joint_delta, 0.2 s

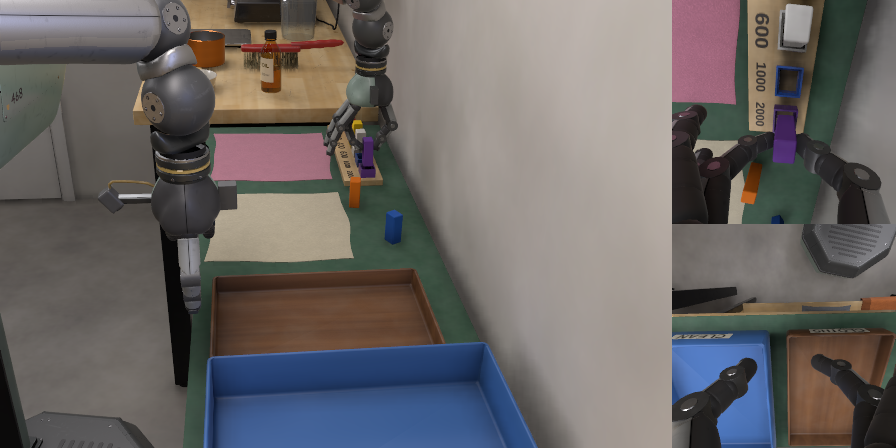R joints 136 55 -129 121 -78 21 45, 451 -310 160, 0 0 -100, -26 97 0, 52, tips 0 -35 145, 23 103 129, 0 34 147, -23 103 129. L joints 111 34 -128 70 -71 24 -43, 642 337 83, 1 0 -100, 98 21 1, 14, tips 0 18 144, 23 -78 145, 0 -14 146, -23 -78 145. Torso joints 712. Base. Camera 667 -1041 664, -5 87 -49, 100 8 3

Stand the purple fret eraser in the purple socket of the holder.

R500500500500500500500501t500501500i500500500m500500500r500500500 L488500501504508487507486t500489495i500500500m500518492r500500500 B500500500
